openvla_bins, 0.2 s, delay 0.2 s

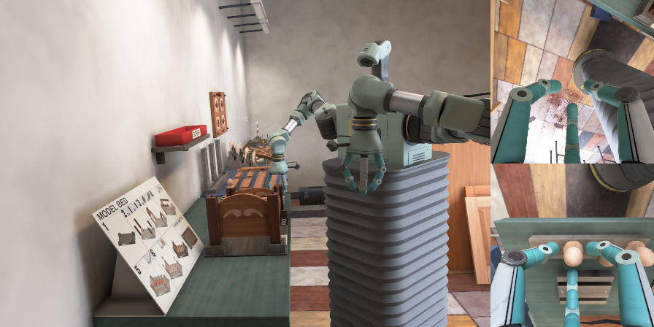R 168 133 1807, 8 98 18, -60 19 -78, 46, tips 0 -31 147, 27 15 146, -27 16 147. L 306 60 979, 4 98 21, -71 -12 70, 38, tips 0 28 147, 23 -13 147, -23 -13 146. Base. Camera 506, -8 -98 -17

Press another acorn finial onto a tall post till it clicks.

128 128 128 127 129 127 61 128 130 128 127 127 128 129 127 128 128 128 128 128 128 128 69 128 128 128 128 128 128 128 128 128 128 128 128
